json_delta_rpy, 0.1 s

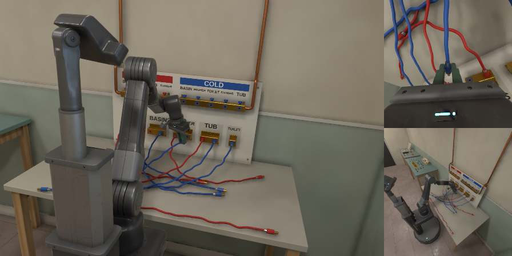R 642 -52 962, 30 -18 -94, 50 87 0, 16. Base. Camera -701 -380 1531, 92 19 -34, 23 -97 6

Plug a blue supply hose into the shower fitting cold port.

{"arm": {"position": {"x": 11.9, "y": 2.6, "z": -5.5}, "rotation": {"roll": 0.0, "pitch": -0.1, "yaw": 6.1}, "grip": 0.00}}
